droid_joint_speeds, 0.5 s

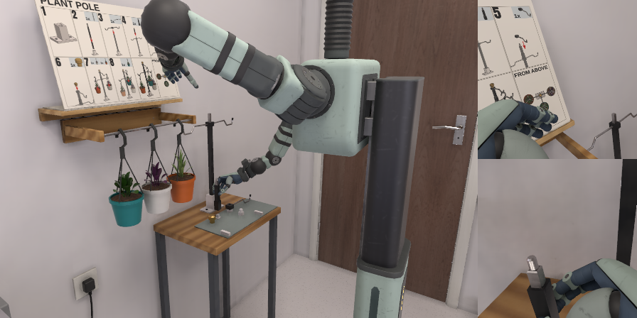R joints 70 36 35 66 -41 -2 -17, 554 -169 837, 7 81 -58, 100 -8 0, 11, tips 12 27 104, 20 50 106, 6 52 105, -8 34 51. L joints 136 54 61 116 21 -10 -18, 495 64 1288, -4 -70 -72, -92 30 -24, 81, tips 13 10 103, 18 -89 104, 3 -89 105, -11 -90 102. Torso joints 839. Base. Camera -215 917 1333, 50 -82 -26, -85 -52 -1

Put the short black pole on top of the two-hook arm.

[0.78, 0.35, -0.15, 0.81, 0.37, 0.07, -0.11, 1.00, 0.000, 0.000, 0.000, 0.000, 0.000, 0.000, 0.000, 0.000, 0.000, 0.000, 0.001, -0.005, 0.00, 0.00, 0.00, 0.00, 0.00, 0.00, 0.00, 0.00, 0.000, 0.000, 0.000, 0.000, 0.000, 0.000, 0.000, 0.000, 0.000, 0.000, 0.000, 0.000, 0.001, 0.000, 0.000, 0.000]
